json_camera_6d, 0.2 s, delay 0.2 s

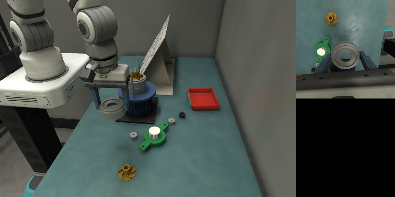R -104 20 549, 4 82 58, -99 -5 13, 73. Base. Camera 491, -3 -82 -57
{"arm": {"position": [-0.104, 0.020, 0.549], "rotation": [-0.131, 0.574, -0.808, -0.991, -0.046, 0.128], "gripper": 0.073}, "base": [0.000, 0.000, 0.000]}

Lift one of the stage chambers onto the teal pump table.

{"arm": {"position": [-0.107, 0.114, 0.590], "rotation": [-0.131, 0.569, -0.812, -0.991, -0.045, 0.129], "gripper": 0.063}, "base": [0.000, 0.000, 0.000]}
